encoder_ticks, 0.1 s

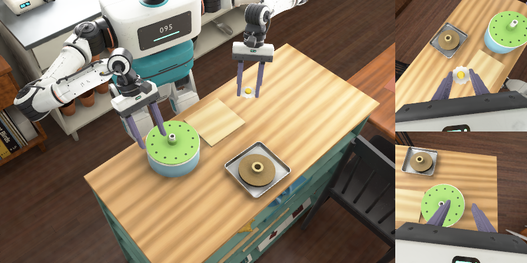R joints 87 55 -59 123 83 -101 57, 456 -216 163, 42 7 -91, 14 -99 -1, 66. L joints 104 54 -81 122 94 -82 33, 445 150 157, 34 -25 -91, -60 -80 -1, 50. Torso joints 314. Base. Camera 1092 -428 1078, -51 30 -80, 50 86 0
3040,2668,1373,3450,2988,894,2692,66,3234,2666,1126,3433,3121,1115,2423,50,314,0,0,2048

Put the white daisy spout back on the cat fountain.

3038,2702,1370,3388,2957,888,2673,66,3249,2561,1105,3408,3101,1130,2502,40,314,0,0,2048
